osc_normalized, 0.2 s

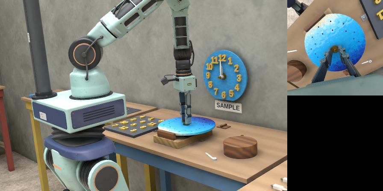R 462 -12 84, 0 0 -100, 33 94 0, 24. Base. Camera -623 -1126 535, 60 77 -21, 77 -63 -8

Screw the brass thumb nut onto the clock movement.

[-0.002, 0.001, -0.001, -0.008, 0.004, -0.689, 0.73, 0.000, 0.000, 0.000]
